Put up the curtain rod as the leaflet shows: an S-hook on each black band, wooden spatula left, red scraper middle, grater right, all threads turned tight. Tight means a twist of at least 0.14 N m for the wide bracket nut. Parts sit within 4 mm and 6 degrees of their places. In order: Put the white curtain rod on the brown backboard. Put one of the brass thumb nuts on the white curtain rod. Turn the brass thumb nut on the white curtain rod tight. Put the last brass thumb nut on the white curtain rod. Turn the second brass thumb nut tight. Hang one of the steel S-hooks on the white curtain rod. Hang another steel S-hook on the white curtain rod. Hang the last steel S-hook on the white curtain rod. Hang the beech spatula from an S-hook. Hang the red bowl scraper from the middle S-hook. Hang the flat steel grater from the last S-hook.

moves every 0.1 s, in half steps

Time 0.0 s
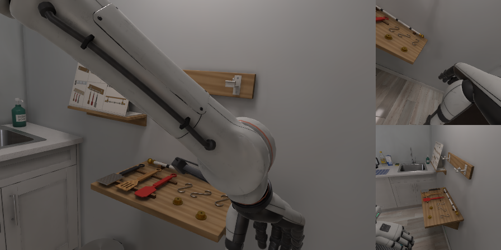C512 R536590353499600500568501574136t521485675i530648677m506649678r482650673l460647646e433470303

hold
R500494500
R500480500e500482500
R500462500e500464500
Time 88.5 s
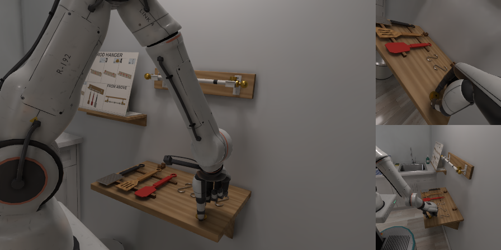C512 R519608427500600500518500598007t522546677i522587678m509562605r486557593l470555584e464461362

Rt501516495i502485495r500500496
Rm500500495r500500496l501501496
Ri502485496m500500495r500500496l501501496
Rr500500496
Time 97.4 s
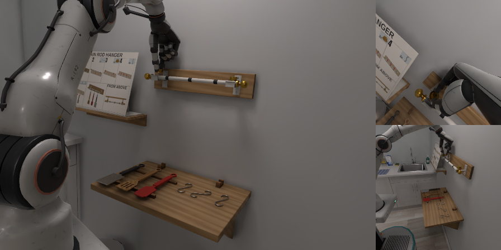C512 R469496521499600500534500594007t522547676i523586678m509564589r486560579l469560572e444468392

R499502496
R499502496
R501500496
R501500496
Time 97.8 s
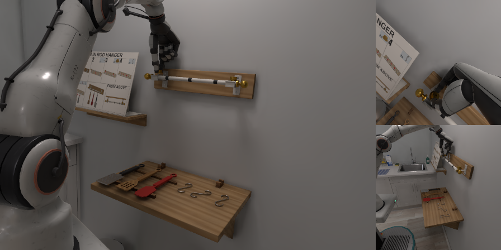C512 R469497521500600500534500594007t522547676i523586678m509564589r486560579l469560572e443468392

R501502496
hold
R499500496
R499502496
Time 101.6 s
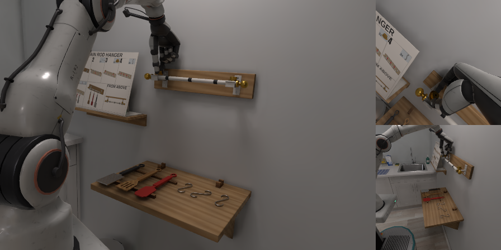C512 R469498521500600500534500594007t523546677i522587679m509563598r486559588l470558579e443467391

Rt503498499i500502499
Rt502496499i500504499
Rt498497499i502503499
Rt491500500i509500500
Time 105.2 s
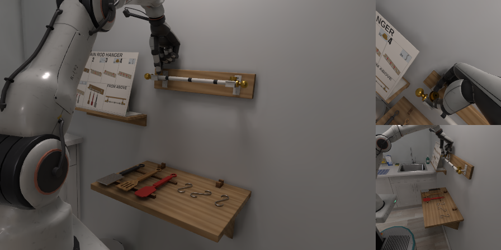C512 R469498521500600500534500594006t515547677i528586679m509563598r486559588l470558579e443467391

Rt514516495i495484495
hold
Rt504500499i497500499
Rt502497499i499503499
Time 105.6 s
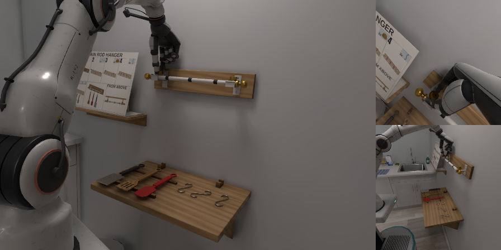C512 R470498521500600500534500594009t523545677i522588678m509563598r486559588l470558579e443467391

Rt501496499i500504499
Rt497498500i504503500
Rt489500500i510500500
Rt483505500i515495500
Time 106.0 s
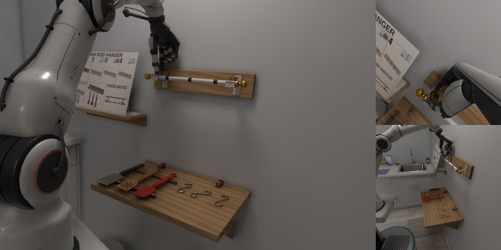C512 R469498521500600500534500594012t516543677i530590678m509563598r486559588l470558579e443467392

Rt484509500i514492500
Rt492510500i507491500
Rt503512499i498489498
Rt511514498i493486496
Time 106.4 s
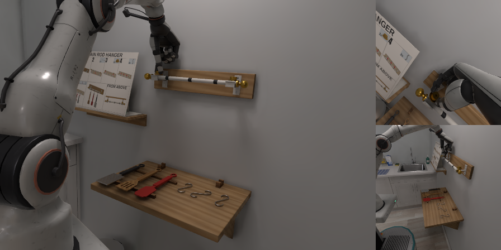C512 R469498521500600500534500594000t506554676i539580678m509563598r486559588l470558579e443468392

Rt512513498i493486496
Rt513508499i494489497
Rt513508499i494489496
Rt514509497i494489495
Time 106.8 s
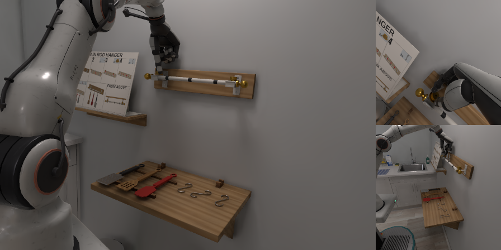C512 R469498521500600500534500594000t510552677i535582679m509563598r486559588l470558579e443468392

Rt514511496i493488494
Rt514512495i493487494
Rt514514495i493486494
Rt513516495i495485495
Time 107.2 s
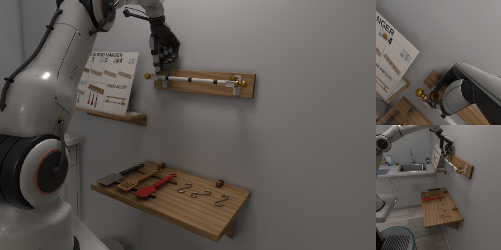C512 R469498521500600500534500594006t516547677i528585678m509563598r486559588l470558579e443468392

Rt512517495i497484495
hold
Rt503499499i498502499
Rt501496499i499505499
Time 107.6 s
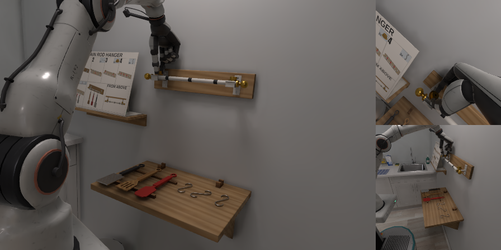C512 R469498521500600500534500594010t523545677i522588678m509563598r486559588l470558579e443467391

Rt499496499i501504499
Rt492499500i507502500
Rt485503500i514497500
Rt483508500i516493500
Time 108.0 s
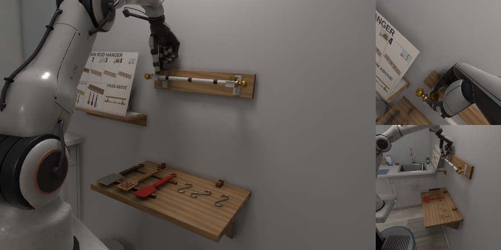C512 R469498521500600500534500594010t512544677i534589678m509563598r486559588l470558579e443468392

Rt489509500i510491500
Rt499511499i501490499
Rt509513498i495487497
Rt512514498i493485496
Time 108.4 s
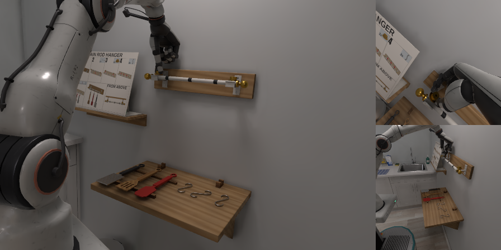C512 R469498521500600500534500594000t507553676i539581678m509563598r486559588l470558579e443468392

Rt514509499i494488496
Ri494488496
Rt514510498i493488495
Rt514511497i492488495
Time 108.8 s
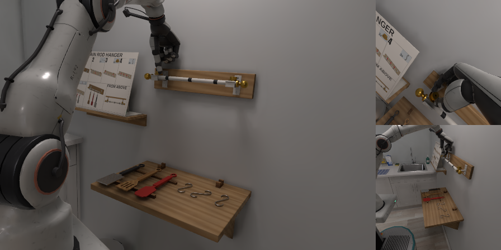C512 R469498521500600500534500594001t511551677i535583679m509563598r486559588l470558579e443468392

Rt514512496i492487494
Rt514514495i493486494
Rt513515494i495485494
Rt511517494i497484494
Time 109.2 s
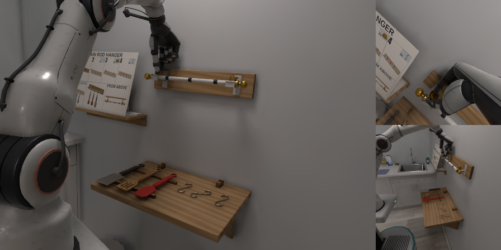C512 R469498521500600500534500594006t520547677i526586679m509563598r486559588l470558579e443468392

Ri499484495
Rt502499500i498501500
Rt501496500i498504500
Rt500496500i499504500
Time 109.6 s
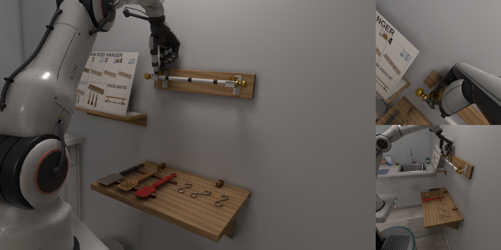C512 R469498521500600500534500594011t524544677i522589678m509563598r486559588l470558579e443467391

Rt495497500i504503500
R501498496t488501500i512499500
Rt483506500i516495500
Rt485509499i513492499
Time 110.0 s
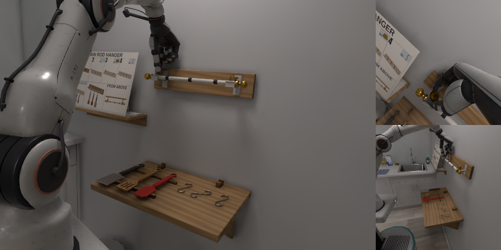C512 R469498521500600500534500594008t508546677i537587679m509563598r486559588l470558579e443468392

Rt495510499i505491499
Rt505512499i497488498
Rt511514498i493485496
Rt513509499i493489496
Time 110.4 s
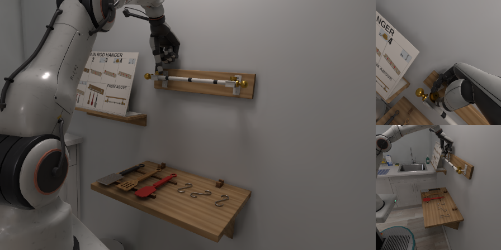C512 R469498521500600500534500594000t507554677i538580678m509563598r486559588l470558579e443468392

Rt513509499
Rt513509498
Rt514510497i494489495
Rt515511496i493488494
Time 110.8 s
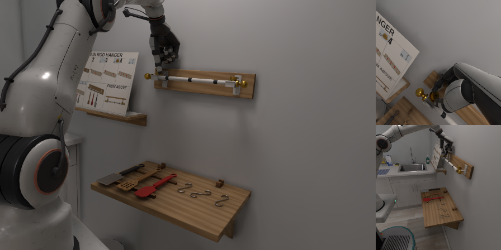C512 R469498521500600500534500594001t511550677i534583678m509563598r486559588l470558579e443468392

Rt515512496i492487495
Rt515514495i494486494
Rt514516495i495485495
hold
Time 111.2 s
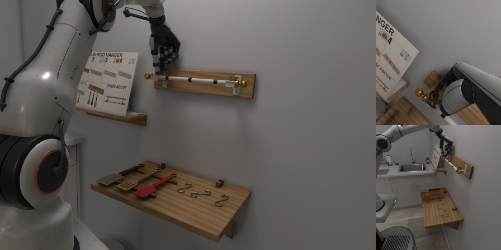C512 R470498521500600500534500594007t521546677i524586678m509563598r486559588l470558579e443468392

Rt505501500i497500500
Rt502498499i498502499
Rt502496499i499504499
Rt499497499i502503499
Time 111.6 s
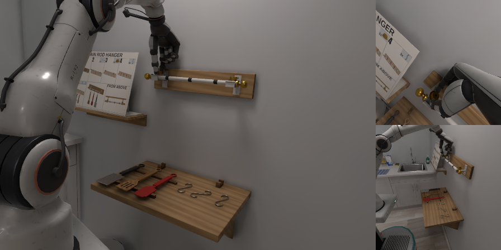C512 R469498521500600500534500594012t524543676i522590678m509563598r486559588l470558579e443468392

Rt491500500i509501500
Rt484505500i515496500
Rt483509500i515492500
Rt490509500i508491500
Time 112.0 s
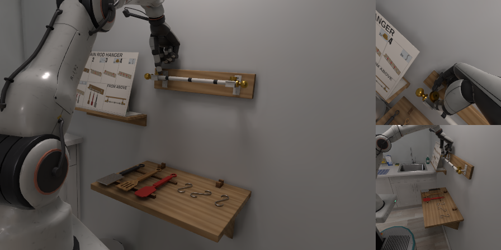C512 R469498521500600500534500594004t506548677i539585678m509563598r486559588l470558579e443468392

Rt501511500i500490499
Rt510513499i494486497
Rt512514497i493485495
Rt514509498i494489496
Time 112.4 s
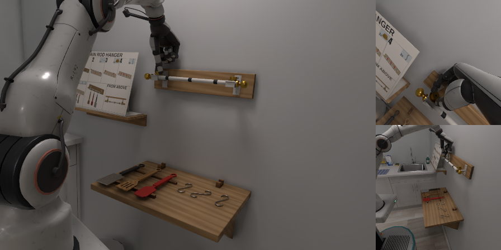C512 R469498521500600500534500594000t507554677i538580678m509563598r486559588l470558579e443468392

Ri494489495
Rt514509497i493489495
Rt513511497i493488495
Rt514512496i493487495
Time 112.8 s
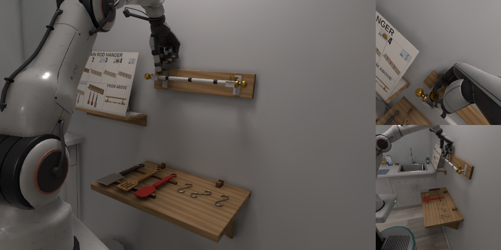C512 R469498521500600500534500594003t513549677i532584679m509563598r486559588l470558579e443468392

Rt513514495i493486494
Rt513516494i494485494
Rt511517494i496484494
Ri499484495
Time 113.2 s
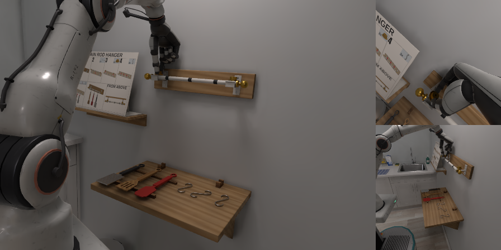C512 R469498521500600500534500594007t522546677i522586678m509563598r486559588l470558579e443467391

Rt503499500i499502500
Rt502496500i500505500
Rt500496500
Rt494498500i506502500
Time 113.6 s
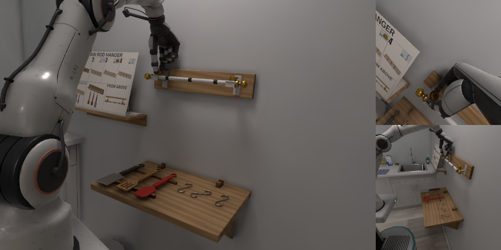C512 R469498521500600500534500594013t524542677i523590678m509563598r486559588l470558579e443467391

Rt486502499i512498500
Rt483507500i516494500
Rt487509500i512492500
Rt497510500i504491499
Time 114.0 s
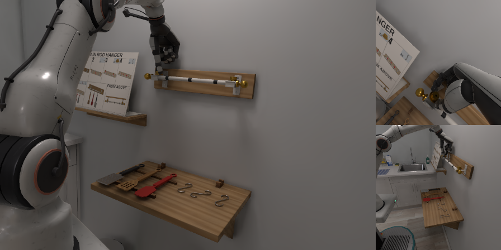C512 R469498521500600500534500594002t505550677i540583678m509563598r486559588l470558579e443468392

Rt507513498i496488497
Rt511515497i492485495
Rt513509499i493488497
Rt513509499i494489496
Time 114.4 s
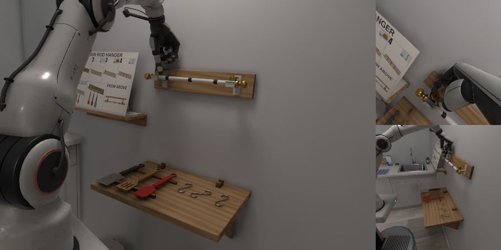C512 R469498521500600500534500594000t508553677i537581679m509563598r486559588l470558579e443468392

Rt514509498i494489495
Rt514511497i493489495
Rt515512496i493488495
Rt515513495i493487494
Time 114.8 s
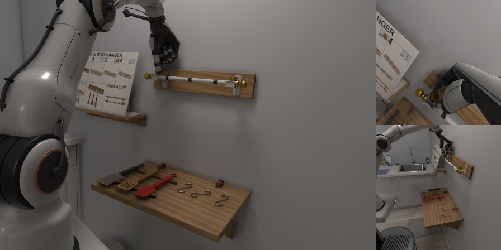C512 R469498521500600500534500594004t513548677i531585679m509563598r486559588l470558579e443468392

Rt515515495i494485494
Rt513517494
Rt510518494i498483495
Rt503500499i498500500
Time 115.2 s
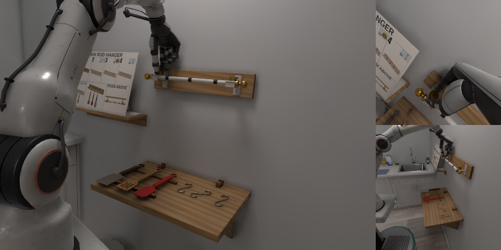C512 R470498521500600500534500594007t525546677i522586678m509563598r486559588l470558579e443467391

Rt501497500i499503500
Rt499496500i499504500
Rt495498500i503503500
Rt488500500i510500500
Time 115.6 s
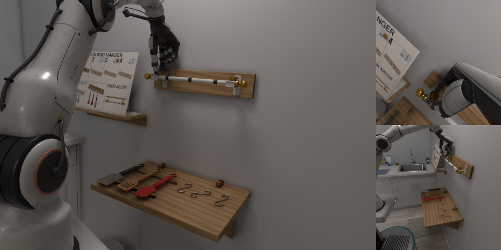C512 R469498521500600500534500594013t521543677i524590679m509563598r486559588l470558579e443467392

Rt483505500i515496500
Rt485508500i515492500
Rt493509499i507492499
Rt504512499i499489498
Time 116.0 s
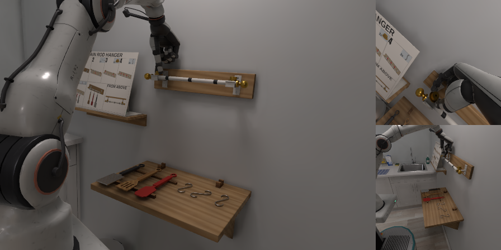C512 R469498521500600500534500594000t505551677i540582678m509563598r486559588l470558579e443468392

Rt510514498i493486496
Rt511514498i493486496
Rt513509499i494489496
Rt513509498
